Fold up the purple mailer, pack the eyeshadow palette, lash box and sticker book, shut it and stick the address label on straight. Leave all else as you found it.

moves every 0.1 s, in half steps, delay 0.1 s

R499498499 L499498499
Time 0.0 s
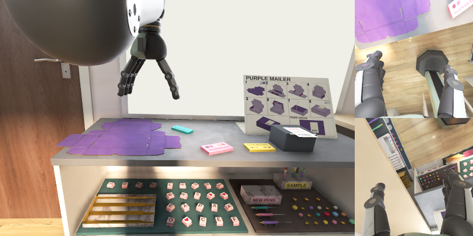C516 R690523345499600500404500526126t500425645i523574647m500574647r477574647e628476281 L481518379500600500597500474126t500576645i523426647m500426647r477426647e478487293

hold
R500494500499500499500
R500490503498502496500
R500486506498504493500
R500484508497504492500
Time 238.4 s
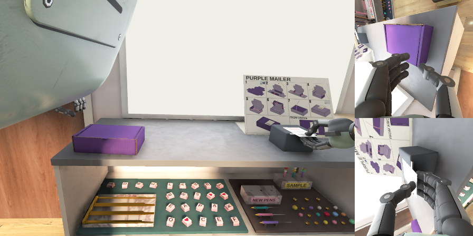C516 R619555407478541589510591460000t500497642i523512647m500510644r477511647e599470302 L406543420564577498423564502020t500519645i523482647m500482646r477482647e347463348

Rt500514492
hold
hold
R498478496
R498458496
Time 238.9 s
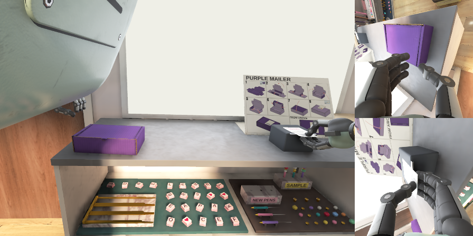C516 R619555407478541589510591460000t500497642i523512647m500510644r477511647e599470302 L406543420564577498423564502020t500519645i523482647m500482646r477482647e347463348

R493444496
R480442495
R442450501494502500500
R404466503487502499500e507482446 Le504502504
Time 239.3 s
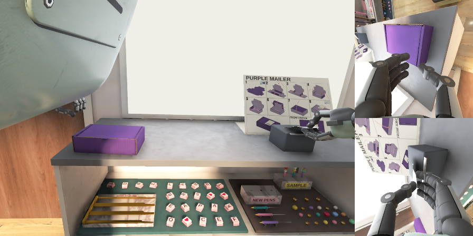C516 R618546406479541589509591460000t500498642i523512647m500511644r477511647e602465291 L406543420564577498423564502020t500519645i523482647m500482646r477482647e347463348

R383478503484502499500
R377488500484504499500
R378486504484504499500
R380488503484502499500
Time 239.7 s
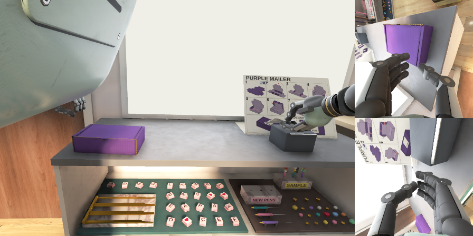C516 R595541407481549585508587451000t500500641i523512647m500512645r477511647e603462282 L406543420564577498423564502020t500519645i523482647m500482646r477482647e347463348

R378486501484502499500
R378488501484504499500
R377486503486504500500
R383488503486504500500
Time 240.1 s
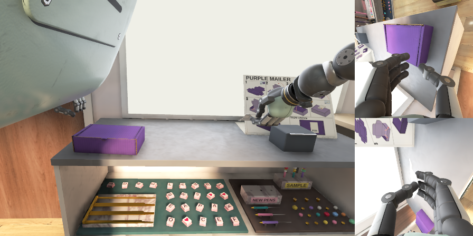C516 R569539408484559579507580441000t500501640i523512647m500512645r477511647e603461286 L406543420564577498423564502020t500519645i523482647m500482646r477482647e347463348

R381490501487502499500
R383492500489502500500
R387492498492502500500
R391492497493502499500e473498593
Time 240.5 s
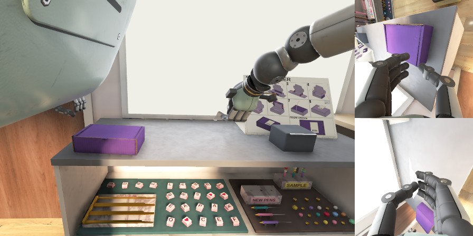C516 R540537409485567573505574433000t500501640i523512647m500512645r477511647e600463304 L406543420564577498423564502020t500519645i523482647m500482646r477482647e347463348

R395496495
R399498494
R399500491
R396498491
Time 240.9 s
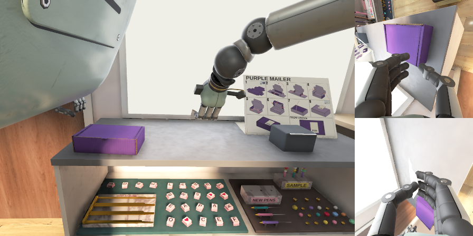C516 R520537408486569571505572431000t500501640i523512647m500512645r477511647e594463319 L406544420564577498423564502020t500519645i523482647m500482646r477482647e347463348

R399500491e435502596
R398498492e420496598
R398498492
R399500491
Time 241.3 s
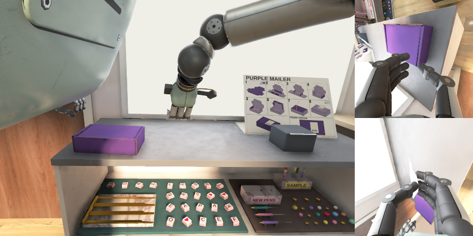C516 R498537407486569571505572431000t500501640i523512647m500512645r477511647e581464339 L406543420564577498423564502020t500519645i523482647m500482646r477482647e347463348

R398500489
R399498491e384500575 L504498498
R399498491e378492566 L524500503
R401498492e379494554 L547504508
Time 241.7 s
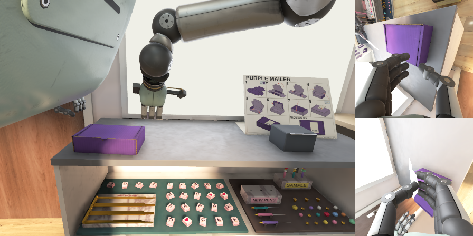C516 R473537405486569571505572431000t500501640i523512647m500512645r477511647e552464360 L406544420564577498423564502020t500519645i523482647m500482646r477482647e348463348

R401500492e380500541 L567506513
R405502491e379480532 L577504514
R416512490e388466521 L581504516
R435524494e414482513 L578506516
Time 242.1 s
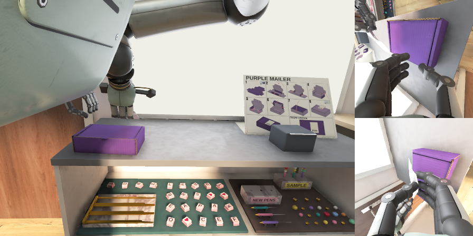C516 R454538404486569571505572431000t500501640i523512647m500512645r477511647e532462367 L419545423564577498423564502020t500519645i523482647m500482646r477482647e354465352

R462536494e452510504 L581506516
R490540496e486524498 L580506517
R504526498 L571504515
L561504511
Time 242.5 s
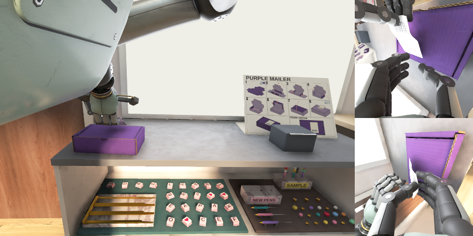C516 R444545404487569571505572431000t500501640i523512647m500512645r477511647e520462368 L435547427564577498423564502020t500519645i523482647m500482646r477482647e366467358

L534502504
hold
hold
R500498497
